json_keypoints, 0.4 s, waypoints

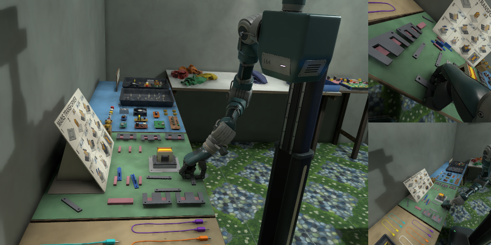R 314 -111 -4, 1 0 -100, 92 -39 1, 8, tips 18 30 106, 18 64 108, 6 43 74, -10 40 66, -22 39 60. Base. Camera 897 803 644, -47 -81 -35, -88 48 7
{"arm": {"points": [313.1, -110.7, 115.7, 301.0, -105.8, -4.4, 327.1, -116.7, -4.2], "thumb": [17.8, 30.5, 106.4], "index": [17.9, 64.1, 107.6], "middle": [6.4, 43.4, 74.1], "ring": [-10.0, 40.2, 66.3], "little": [-21.6, 39.0, 59.8]}, "base": [0.0, 0.0, 0.000]}

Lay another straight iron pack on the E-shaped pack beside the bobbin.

{"arm": {"points": [312.0, -110.3, 114.4, 302.3, -106.6, -5.7, 322.9, -115.2, -5.5], "thumb": [17.8, 32.3, 106.4], "index": [18.9, 57.0, 107.5], "middle": [5.7, 43.4, 74.4], "ring": [-10.0, 40.2, 66.7], "little": [-21.3, 39.1, 59.8]}, "base": [-0.1, 0.0, 0.000]}
